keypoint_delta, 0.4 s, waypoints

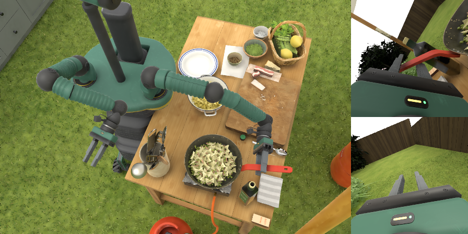R -474 1198 443, -47 21 -86, -86 11 50, 35. L 261 1357 430, -21 -4 -98, -30 96 3, 42. Base. Camera 1572, -8 88 47, 100 9 0

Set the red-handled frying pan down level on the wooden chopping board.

R500500500 L501499500512459499487539502 B500500500
